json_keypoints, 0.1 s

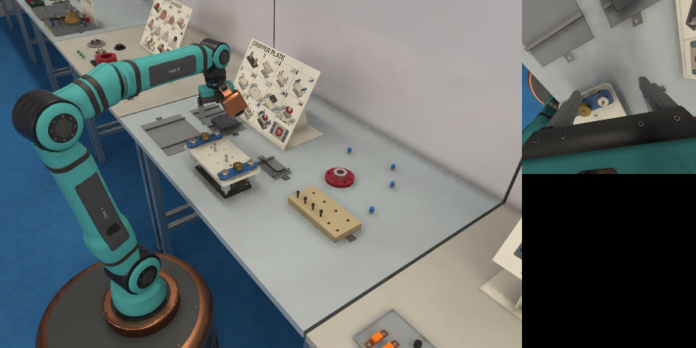R 443 227 989, 0 -1 -100, 100 0 0, 96. Base. Camera 111 -1021 1700, 29 75 -59, 93 -37 -1
{"arm": {"points": [443.5, 228.2, 1109.0, 385.3, 227.0, 989.0, 501.6, 227.5, 989.0]}, "base": [0.0, 0.0, 0.000]}

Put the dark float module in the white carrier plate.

{"arm": {"points": [471.9, 297.9, 1084.9, 412.8, 292.4, 964.8, 531.3, 303.3, 965.0]}, "base": [-0.1, -0.2, 0.000]}
